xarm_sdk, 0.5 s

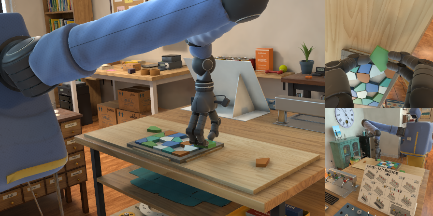R 585 -322 907, -2 -1 -100, -94 -34 2, 41, tips 0 -33 159, 15 31 161, -15 31 161. Camera -273 -1322 1341, 55 80 -23, 81 -58 -6
arm.set_servo_cartesian([584.7, -321.9, 906.9, 178.8, -0.2, -70.1])
arm.set_gripper_position(232)
arm.move_thumb(0.0, -33.1, 159.1)
arm.move_index(15.2, 30.9, 160.6)
arm.move_middle(-15.2, 30.9, 160.6)

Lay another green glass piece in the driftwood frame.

arm.set_servo_cartesian([612.9, -224.4, 907.2, 179.3, 0.1, -13.1])
arm.set_gripper_position(148)
arm.move_thumb(0.0, -24.7, 155.5)
arm.move_index(15.2, 24.3, 158.0)
arm.move_middle(-15.2, 24.3, 158.0)
